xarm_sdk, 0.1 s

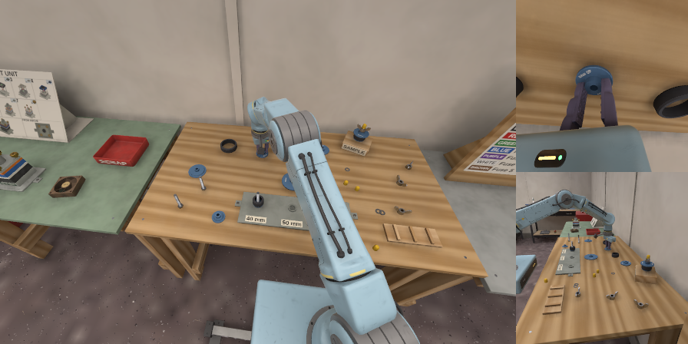R 677 267 24, -1 1 -100, -37 93 1, 22. Base. Camera 17 194 652, 65 8 -76, 12 -99 0
arm.set_servo_cartesian([677.2, 267.2, 24.1, 179.5, -0.2, -158.3])
arm.set_gripper_position(259)
base.move(0.0, 0.0, 0.0)

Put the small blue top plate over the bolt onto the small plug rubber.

arm.set_servo_cartesian([673.1, 267.2, 37.1, 179.5, -0.1, -158.3])
arm.set_gripper_position(0)
base.move(0.0, -0.2, 0.0)
